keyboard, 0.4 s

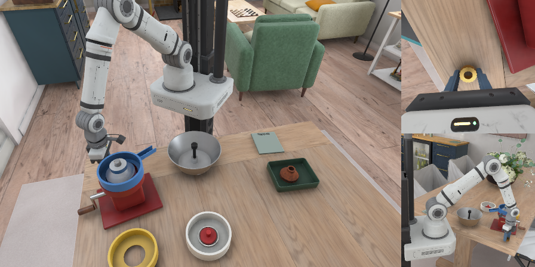R -363 734 646, 0 100 0, 3 0 -100, 40. Base. Camera 756, 0 66 75, 100 0 0

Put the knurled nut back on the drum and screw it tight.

> d3 r72 s3 q13 x39
